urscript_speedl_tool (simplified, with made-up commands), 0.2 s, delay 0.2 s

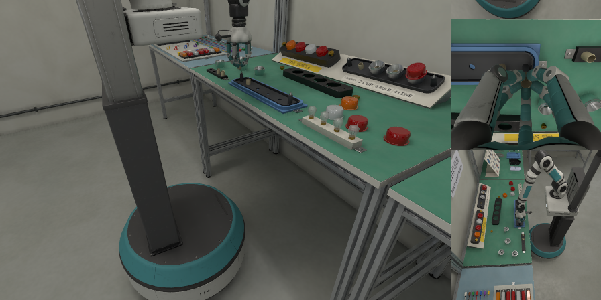R 48 273 1150, -1 100 0, 45 0 89, 14, tips 0 -15 145, 15 -5 145, 9 13 145, -9 12 146, -14 -5 145. Base. Camera 1167, -3 53 85, 100 6 0

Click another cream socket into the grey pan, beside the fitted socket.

speedl(in_tool([-0.198, -0.124, 0.017, 0.00, 0.00, 0.00]), a=5)
rq_move(255)
set_thumb([0.000, 0.000, 0.000])
set_index([0.000, 0.000, 0.000])
set_middle([0.000, 0.000, 0.000])
set_ring([0.000, 0.000, 0.000])
set_little([0.000, 0.000, 0.000])
set_base([0.000, 0.000, 0.00])
